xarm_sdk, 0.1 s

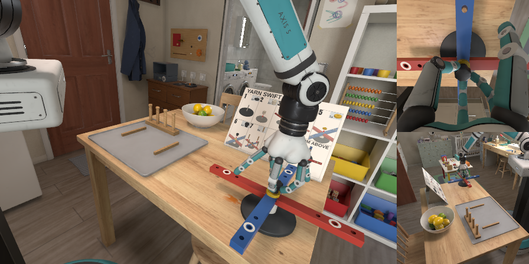R 607 -240 863, -1 0 -100, -55 -84 0, 29, tips 0 -22 145, 95 -31 142, 13 18 146, -13 18 146, -99 -32 140. Base. Camera 198 -474 1175, 50 77 -40, 85 -51 8
arm.set_servo_cartesian([607.4, -240.4, 862.7, 179.8, 0.2, -33.4])
arm.set_gripper_position(153)
arm.move_thumb(0.0, -22.5, 145.5)
arm.move_index(95.2, -31.1, 142.2)
arm.move_middle(13.0, 18.1, 146.1)
arm.move_ring(-12.7, 18.0, 146.1)
arm.move_little(-99.1, -32.2, 140.4)
base.move(0.0, 0.0, 0.0)

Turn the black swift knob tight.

arm.set_servo_cartesian([608.3, -240.4, 862.7, 179.8, 0.3, -57.9])
arm.set_gripper_position(74)
arm.move_thumb(0.0, 1.2, 130.8)
arm.move_index(90.1, -29.1, 145.2)
arm.move_middle(0.2, -0.9, 133.2)
arm.move_ring(0.2, -1.0, 133.1)
arm.move_little(-96.3, -31.4, 142.1)
